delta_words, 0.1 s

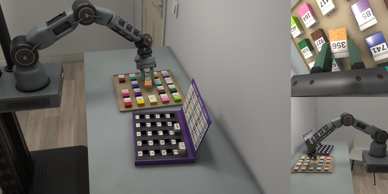R 24 735 1179, 14 84 -53, -97 24 11, 33. Base. Camera 804, 1 59 81, 100 -2 0

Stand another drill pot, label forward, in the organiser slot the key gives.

R right 10 up 10 near 36 tipaway 6 cw 6 tipright 5 close 4 B500500500
